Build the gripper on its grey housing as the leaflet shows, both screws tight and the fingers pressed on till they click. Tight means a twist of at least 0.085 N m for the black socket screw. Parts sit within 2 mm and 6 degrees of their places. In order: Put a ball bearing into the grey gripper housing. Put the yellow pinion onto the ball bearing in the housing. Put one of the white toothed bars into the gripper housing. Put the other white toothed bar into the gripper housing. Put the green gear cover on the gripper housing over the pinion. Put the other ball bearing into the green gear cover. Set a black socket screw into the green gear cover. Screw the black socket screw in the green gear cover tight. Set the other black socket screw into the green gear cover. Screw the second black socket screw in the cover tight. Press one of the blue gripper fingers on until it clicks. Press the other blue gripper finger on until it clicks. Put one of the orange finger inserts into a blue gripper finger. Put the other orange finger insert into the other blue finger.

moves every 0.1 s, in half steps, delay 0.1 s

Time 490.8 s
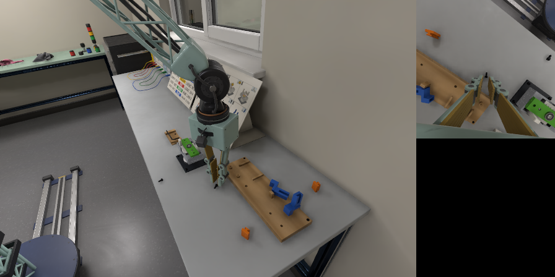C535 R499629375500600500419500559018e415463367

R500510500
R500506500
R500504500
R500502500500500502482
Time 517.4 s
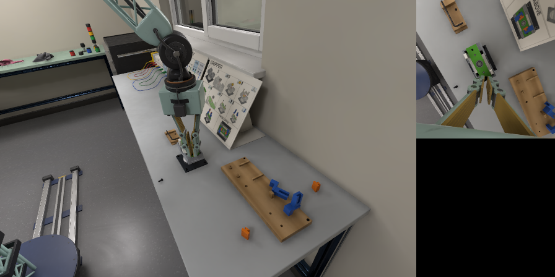C535 R478612396501600500596499472007e401439380

R493502503500582502500
R495502505502582502500
R495502505502582502500
R495502505502582500500
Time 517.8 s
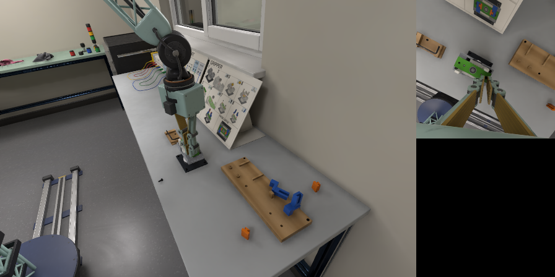C535 R477612397500600500563500422007e400439381

R496502507500582500500
R498502508500582500500
R498502508502580502500
R501502506504568501510
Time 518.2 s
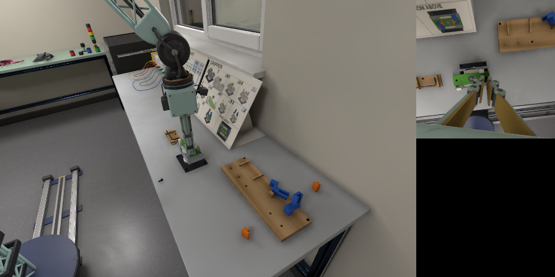C535 R476612399500600498507498400007e400439382

R502502502504536501506
R500502498502494500500
R501502494500454500500
R500502492500428500500
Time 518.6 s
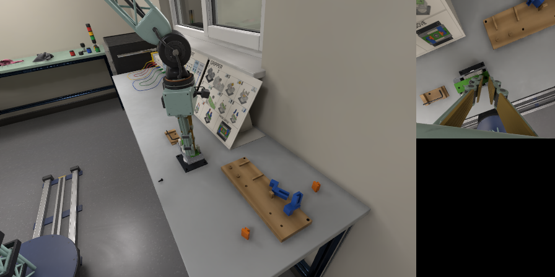C535 R476613398500600499512499401014e400439382

R502498492502418500500
R504498493502416500500
R506500493500418500500
R505500495500418500500
